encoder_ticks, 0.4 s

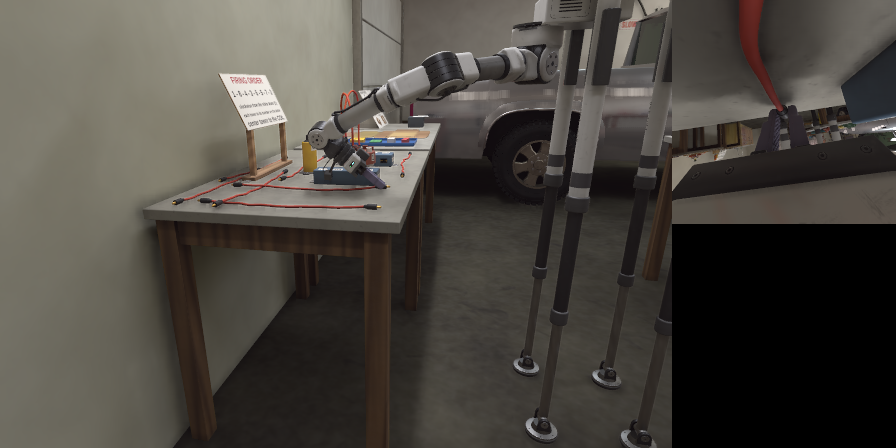R joints -51 89 119 65 -121 -110 -23, 654 193 824, -74 -16 -65, 22 -98 0, 14. Torso joints 663. Base. Camera 450 1411 1102, 26 -92 -31, -96 -26 -3
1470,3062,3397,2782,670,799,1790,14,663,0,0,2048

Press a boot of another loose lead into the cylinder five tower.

1348,3169,3335,3030,641,910,1648,0,666,0,0,2048
